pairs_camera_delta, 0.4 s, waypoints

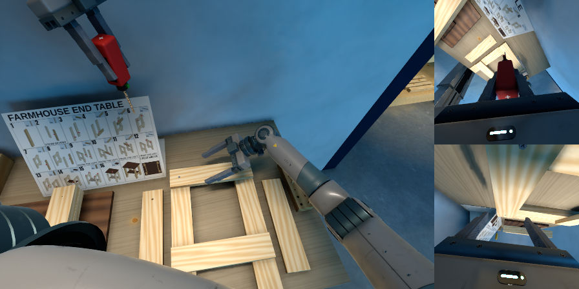R -38 89 816, -81 44 39, 14 79 -60, 105. L -236 -179 500, 29 65 70, 32 -76 57, 42. Base. Head 19 53. Camera 801, 0 -60 -80

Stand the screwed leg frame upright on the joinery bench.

R: position x=+0 y=+39 z=+53 rotation rx=-0.1 ry=-0.7 rz=-0.1 | L: position x=+0 y=-1 z=-1 rotation rx=+0.0 ry=-0.1 rz=+0.1 grip=-10 | base forward=+0 left=+0 turn_left=+0.0
